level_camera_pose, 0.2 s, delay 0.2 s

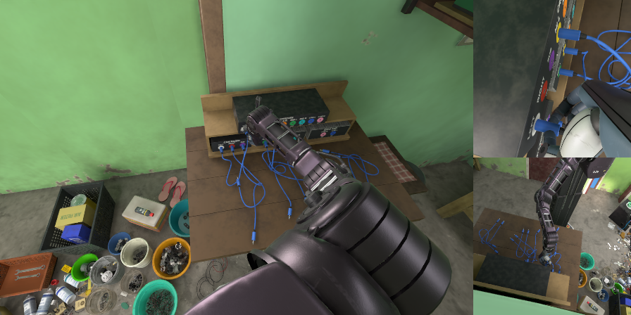R 32 611 562, -63 61 48, 71 70 4, 1, tips 14 29 90, 15 47 92, 5 38 52, -9 36 47, -19 35 42. Base. Head -41 54. Camera 745, 0 81 59, 100 0 0
R508653391437561548571570504001t500500500i500500500m500500500r500500500l500500500 B500500500 E500500

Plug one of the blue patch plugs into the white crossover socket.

R508653390437560549571570504012t500494501i499509500m500498510r500498509l501498506
